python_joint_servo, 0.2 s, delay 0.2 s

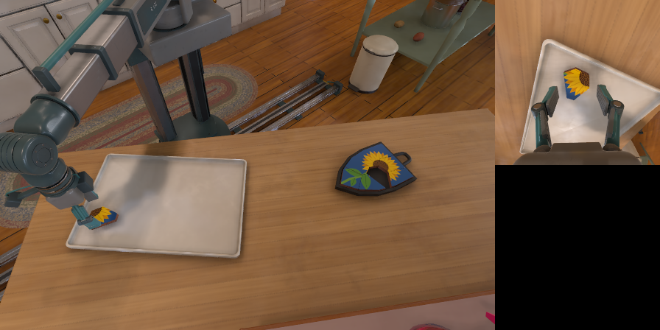R joints 45 90 133 133 0 -90 -119, 561 -515 54, 0 0 -100, -96 28 0, 66. Torso joints 588. Camera 1006 -381 627, -45 35 -82, 62 78 -1
arm.servo_j([0.790, 1.575, 0.133, 0.133, 0.004, -1.575, -2.079])
arm.gripper.move(0.066)
torso.move(0.588)

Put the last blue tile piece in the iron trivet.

arm.servo_j([0.798, 1.566, 0.133, 0.133, -0.001, -1.564, -2.087])
